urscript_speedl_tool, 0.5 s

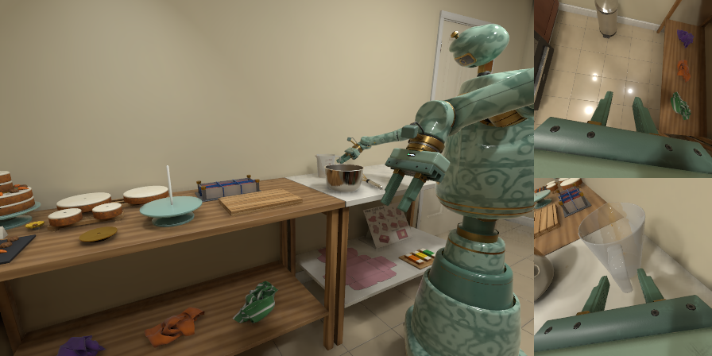R 476 273 1627, -82 57 -7, -9 0 100, 50. L 279 183 524, -49 85 -19, -36 0 93, 36. Base. Camera 1222, -1 22 97, 100 3 0

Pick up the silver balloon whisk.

speedl(in_tool([-0.023, -0.150, -0.089, 0.09, -0.51, -0.74]), a=5) # right
rq_move(140) # right
speedl(in_tool([0.000, 0.000, 0.000, 0.00, 0.00, 0.00]), a=5) # left
rq_move(172) # left
set_base([0.000, 0.000, 0.000])
